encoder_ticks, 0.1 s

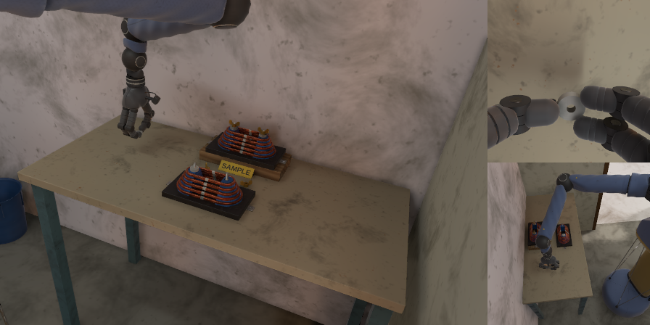R joints 80 45 -102 93 -70 -9 -22, 770 -311 64, 1 0 -100, -94 35 -1, 14, tips 0 -20 158, 15 19 160, -15 15 160. Torso joints 845. Base. Camera -435 -689 702, 86 0 -51, 5 -99 9
2959,2556,883,3106,1248,1948,1796,14,0,-20,158,15,19,160,-15,15,160,845,0,0,2048

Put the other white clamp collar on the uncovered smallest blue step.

2968,2627,880,3160,1243,1949,1778,0,0,-18,157,15,17,159,-15,15,159,844,0,0,2048
